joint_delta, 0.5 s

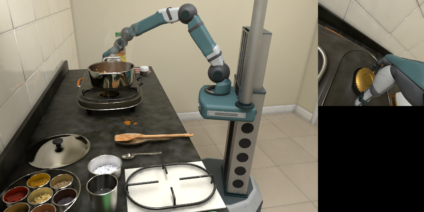R joints 10 26 89 26 0, 693 -92 926, 3 -1 -100, 99 -16 3, 67, tips 15 -10 124, 15 102 125, 6 44 74. Torso joints 475. Base. Camera 184 1318 1343, 13 -90 -41, -99 -15 0

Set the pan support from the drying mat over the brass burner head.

R500502502496500501t500501500i500502500m500500499 T529
